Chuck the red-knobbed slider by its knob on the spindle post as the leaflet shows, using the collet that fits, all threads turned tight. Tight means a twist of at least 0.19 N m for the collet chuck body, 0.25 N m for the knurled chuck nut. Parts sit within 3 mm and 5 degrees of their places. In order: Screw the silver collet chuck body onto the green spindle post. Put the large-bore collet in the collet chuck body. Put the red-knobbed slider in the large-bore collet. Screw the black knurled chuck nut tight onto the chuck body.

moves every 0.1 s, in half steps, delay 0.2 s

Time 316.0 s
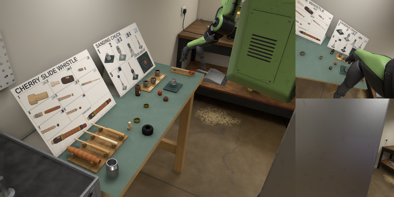C533 R550625508500600500428500570096t515488623i521606624m504606625r487607622e593510507

hold
R500494500
R500480500e500482500
R500464500e497462500
R500450500e504452499
R500444500e513450500
R500444500e510450500
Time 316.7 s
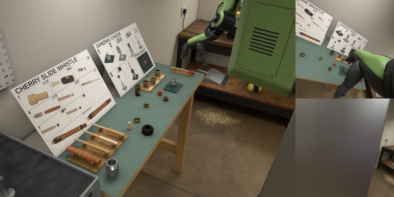C533 R550618508500600500428500570096t515488623i521606624m504606625r487607622e593503507

R500454500e500454500
R500468500e487464500
hold
hold
hold
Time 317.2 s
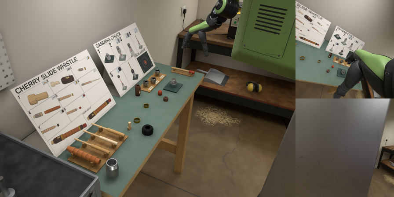C533 R550608508500600500428500570096t515488623i521606624m504606625r487607622e593493507

hold
hold
hold
B500500504
B500500509
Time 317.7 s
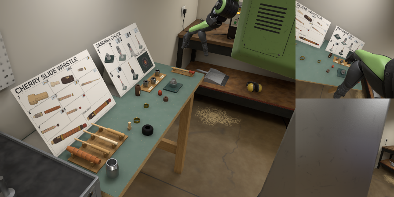C533 R550608508500600500428500570096t515488623i521606624m504606625r487607622e593493507

B500500517
B500500523
B500500530
B500500536
B500500543
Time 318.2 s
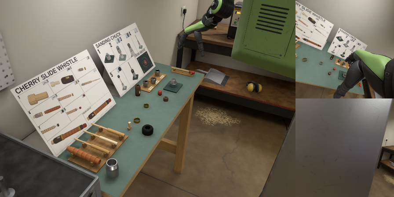C533 R543608506500600500424500565096t515488623i521606624m504606625r487607622e585493508

R499500498 B500500548
B500500553
R498500497 B500500558
B500500563
B500500568
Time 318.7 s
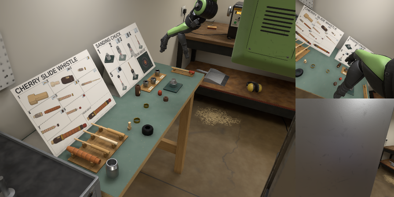C533 R522608496500600500414500551096t515488623i521606624m504606625r487607622e563493506

B500500572
B500500576
B500500579
R499498498 B500500582
B500500585
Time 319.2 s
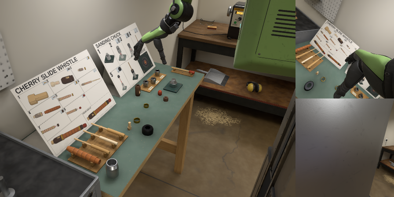C533 R496609476500600500404500526096t515488623i521606624m504606625r487607622e533493496

B500500587
B500500588
B500500588
B500500589
B500500589
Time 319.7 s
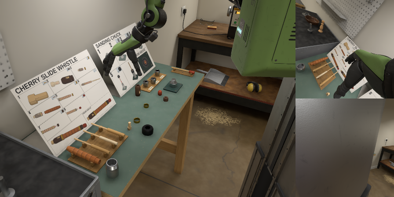C533 R473608444500600500400500495096t515488623i521606624m504606625r487607622e502493474

B500500589
B500500588
B500500586
B500500583
B500500581
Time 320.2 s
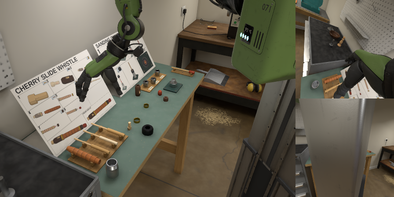C533 R461608406500600500407500464096t515488623i521606624m504606625r487607622e479493444

B500500578
B500500575
B500500570
B500500566
B500500561
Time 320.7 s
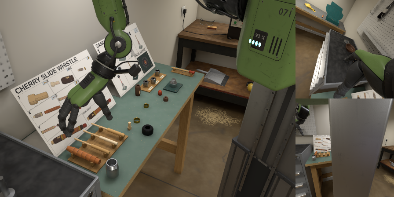C533 R461608372500600500420500440096t515488623i521606624m504606625r487607622e468493413

B500500557
R500500503 B500500551
B500500545
B500500539
B500500534
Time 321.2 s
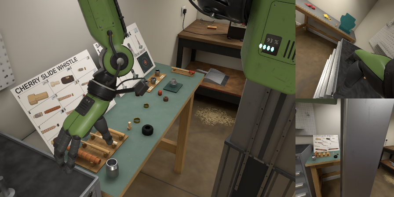C533 R466608348500600500434500425096t515488623i521606624m504606625r487607622e465493390

B500500527
B500500520
B500500513
R500500503 B500500507
hold
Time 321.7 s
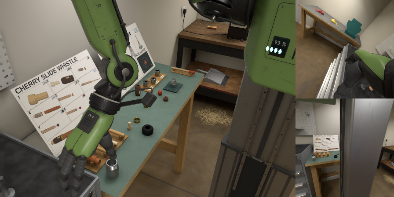C533 R470608337500600500441500419096t515488623i521606624m504606625r487607622e465493379

hold
hold
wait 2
Rr500498500
Ri501500500m501500500r500475500
Ri502500500m502500500r501445484
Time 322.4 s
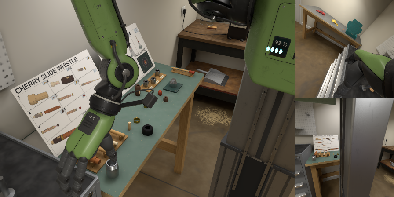C533 R471609337500600500441500419096t515488623i521606624m504606625r487606622e465493379

Ri502500500r502441459
Rr503462446
Rr502489464
Rr501498484
Rr500500495
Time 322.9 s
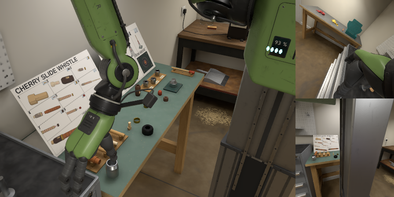C533 R470609337500600500441500419096t515488623i523606624m506606625r490541571e465493379

R500502503t500505501i501492501m500495500
R498510514503498500500t500512501i501485501m500488500
R494522532506494498500i500486501m500488500
R492542559508490497500t500513500i500489500m500488500
R493558583509488496500t500513500i500489500m500488500
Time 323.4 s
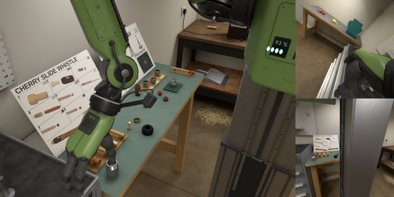C533 R470611340500600502443502418081t515498624i524592626m506596625r490541566e463496384

R494570602510486497500t500512500i500496500m500488500
R496576608509486498500t500506500i500496500m501495500
R499580608507486502500t500501500i500499500m501500500
R501580607508488507500t500506500i500495500m500498500r500500499
R499580608510488513500t500499500i500500499m500499500r500499500
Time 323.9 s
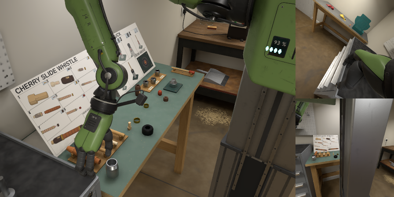C533 R468629365501600509453509412057t515511624i524583626m507584625r490541566e459521425

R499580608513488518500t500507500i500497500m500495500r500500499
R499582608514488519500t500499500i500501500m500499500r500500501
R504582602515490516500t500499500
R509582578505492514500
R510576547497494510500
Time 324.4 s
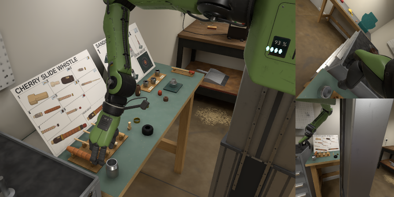C533 R467650394487597519460512409052t515514624i524581625m506581625r490540566e483548459

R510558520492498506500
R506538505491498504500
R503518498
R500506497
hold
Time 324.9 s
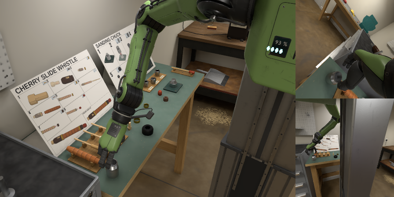C533 R469663400481597513462505407054t515513624i524581625m506581625r490540566e503565467

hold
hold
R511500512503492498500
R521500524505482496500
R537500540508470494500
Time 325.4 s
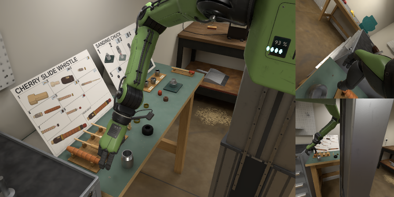C533 R470663401481597514464506407054t515513624i524581625m506581625r490540566e503564468

R548500551512462493500
R545498546511466492500
R531498534507474492500
R515498516
R505500506502496499500
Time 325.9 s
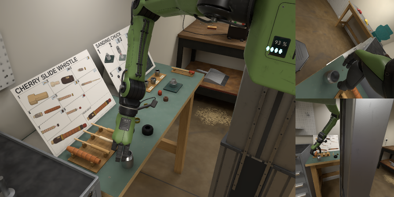C533 R479663411482597516491515401054t515513624i524581625m506581625r490540566e496553468

hold
hold
R505506504496500501500
R509516508491498502500
R509526508489502506500
R506534505487506510500
